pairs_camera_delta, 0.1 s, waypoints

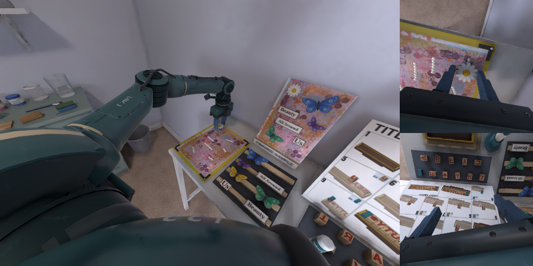R 437 105 206, 0 73 68, -85 -36 39, 110. L 103 -43 691, 0 73 68, 76 -44 47, 45. Base. Camera 486, 0 -73 -68

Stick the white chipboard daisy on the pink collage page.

R: position x=+0 y=+0 z=+0 | L: position x=-5 y=-5 z=+4 rotation rx=+0.2 ry=-0.1 rz=+0.0 grip=-6 | base forward=+0 left=+0 turn_left=+0.0
